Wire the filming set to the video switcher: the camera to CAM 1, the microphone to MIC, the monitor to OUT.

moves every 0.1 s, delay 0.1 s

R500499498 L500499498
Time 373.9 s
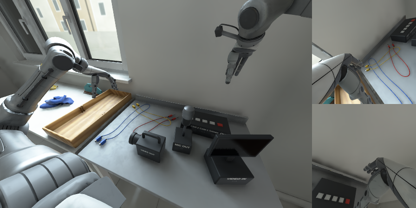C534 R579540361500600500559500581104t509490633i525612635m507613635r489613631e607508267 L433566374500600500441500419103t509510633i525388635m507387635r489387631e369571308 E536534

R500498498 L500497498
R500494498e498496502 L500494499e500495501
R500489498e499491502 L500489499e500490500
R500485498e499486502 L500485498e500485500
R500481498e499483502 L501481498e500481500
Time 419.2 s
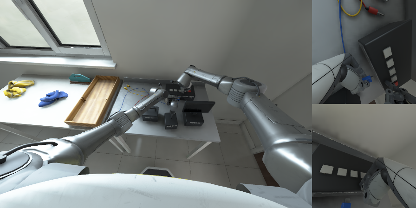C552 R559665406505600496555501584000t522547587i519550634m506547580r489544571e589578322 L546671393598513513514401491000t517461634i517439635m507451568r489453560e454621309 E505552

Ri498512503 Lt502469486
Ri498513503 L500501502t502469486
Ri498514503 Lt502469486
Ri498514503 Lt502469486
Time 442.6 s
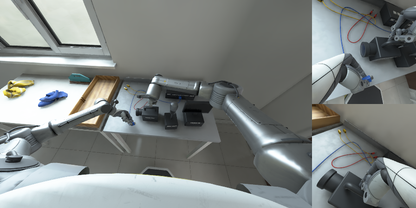C552 R490661365491597480510521597000t523548586i520545632m506547580r489544571e573584323 L457670335565548441488430430000t517459634i517438635m507451567r489454560e368603277 E505552

Ri498513504 L516502498490484497500t502471487
Ri498514504 L515502498489484497500t502471487
L514502499489485497500t502471487
L515502499489485497500t502471487
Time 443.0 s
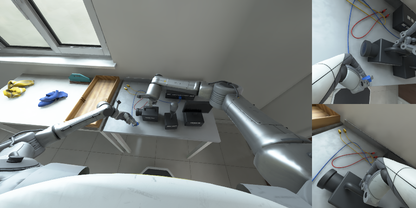C552 R490661365491597479510522597000t523548586i520545632m506547580r489544571e573584323 L464670335579537451500420440000t517459634i517438635m507451567r489454560e370607275 E505552

Ri497515505 L515503499488485497500t502471487
Ri497516505 L514503499488485496500t502471487e506509497
Ri497518505 L514503499489485496500t502471487
Ri496520506 L514503499489485497500t502471487
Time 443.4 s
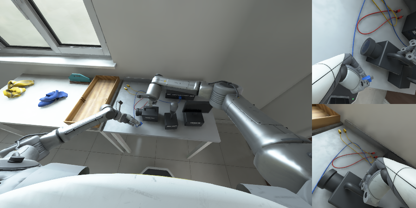C552 R490661365491597479509522597000t523548586i520545632m506547580r489544571e573584323 L470671335590525464507411455000t517459634i517438635m507451567r489454560e373612273 E505552

Ri496521506 L513503499489485497500t502471487
Rt500498502i496521506 L513503499489485497500t502471486i506530485
Ri496523506 L513503500489485497500t502471487
L513503499490485497500t502471487
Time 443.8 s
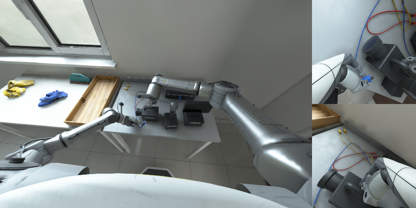C552 R490661365491597479509522597000t523548586i520546632m506547580r489544571e573584323 L475672336597516481511405472000t517459634i517438635m507451567r489454560e375616269 E505552

Ri496523506 L511503499492486498500t502471487
Ri496524506 L510503499494488499500t502471486
Ri496525506 L508503499494489499500t502471486
Rt499497502i495526506 L507501500496492499500t502471487
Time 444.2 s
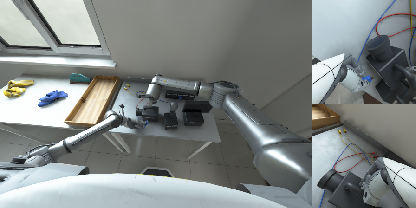C552 R490661365491597479509522597000t523549586i520546632m506547580r489544571e573584324 L480673337599512498512402485000t517459634i517438635m507451567r489454560e379621265 E505552

Ri495528506 Lt502471487
Ri495529506 L501499500500499500500t502471487
Ri495530506 L500500500t502471487
Rt499496503i495531506 Lt502471487
Ri495532506 Lt502471487
